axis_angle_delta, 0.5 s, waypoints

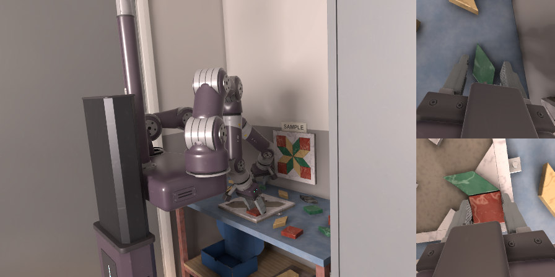R 375 -64 34, 46 0 -89, 0 -100 0, 53. L 628 170 26, 20 50 -85, 93 -37 0, 56. Base. Camera -479 -927 527, 59 79 -16, 79 -61 -8

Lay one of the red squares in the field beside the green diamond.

right position: 0.0 -0.1 -0.1; rotation: 0.74 0.54 -0.40 0.1; gripper: 6.8
left position: 0.0 0.0 0.0; rotation: 0.58 -0.82 -0.04 0.4; gripper: 0.2
base: 0.0 0.0 0.0
